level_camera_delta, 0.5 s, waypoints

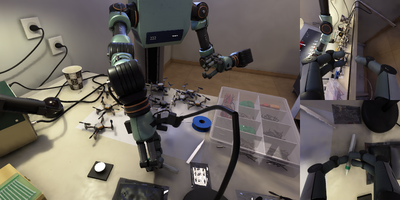R 19 377 276, 31 90 -30, -20 -25 -95, 3, tips 0 -12 130, 12 5 128, -12 10 131. L 261 339 774, -94 21 -28, 10 93 36, 21, tips 0 20 130, 12 -19 131, -12 -18 130. Camera 1134, 0 55 84, 100 1 0

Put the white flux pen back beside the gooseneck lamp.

R501510500500500500497t500507495i500500500m500489493 L500500500500500500501t500500500i500500500m500500500
